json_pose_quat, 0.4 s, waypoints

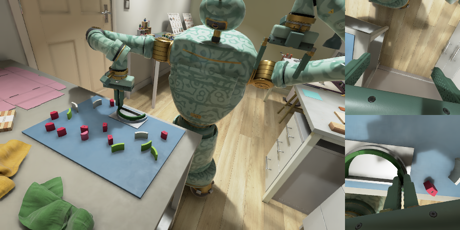R 428 -301 819, 0 0 -100, 25 -97 0, 6. L 344 226 1077, 0 0 -100, 0 100 0, 110. Base. Camera 977 78 1218, -81 -21 -55, -34 93 15
{"right": {"position": [0.428, -0.301, 0.819], "rotation": [0.001, 0.992, 0.128, -0.001], "gripper": 0.006}, "left": {"position": [0.344, 0.226, 1.077], "rotation": [0.001, 0.001, -1.000, 0.000], "gripper": 0.110}, "base": [0.000, 0.000, 0.000]}

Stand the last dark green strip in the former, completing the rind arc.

{"right": {"position": [0.428, -0.302, 0.805], "rotation": [-0.002, 0.992, 0.123, 0.000], "gripper": 0.004}, "left": {"position": [0.344, 0.227, 1.077]}}
